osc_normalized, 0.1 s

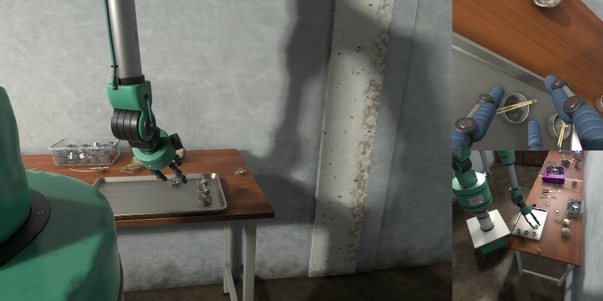R 656 394 43, 68 29 -68, 63 26 73, 61. Camera 29 -283 385, 76 58 -28, 61 -80 1

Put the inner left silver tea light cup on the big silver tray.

[0.027, -0.034, 0.081, -0.001, 0.000, -0.014, 0.04]
